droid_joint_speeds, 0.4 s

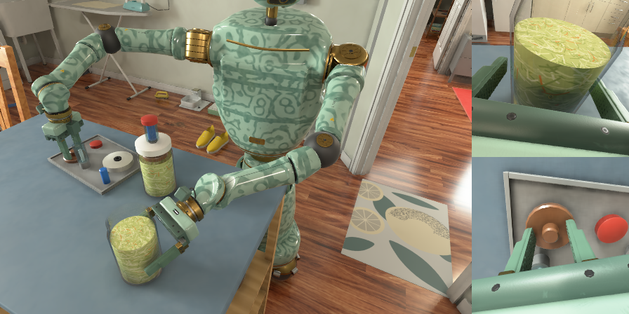R joints 120 79 -124 87 -111 88 -114, 457 -539 32, 0 0 -100, -100 -9 0, 42. L joints 77 1 -87 57 -8 -32 -81, 727 -103 67, 85 -48 -22, -49 -87 0, 110. Torso joints 250. Base. Camera 1023 205 594, -77 -25 -59, -33 94 3

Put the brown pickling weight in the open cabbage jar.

[-0.01, -0.01, 0.00, -0.01, 0.01, -0.01, 0.00, 0.68, 0.02, 0.00, -0.02, 0.00, 0.05, 0.00, -0.03, 0.06, 0.000, 0.000, 0.000, 0.000]
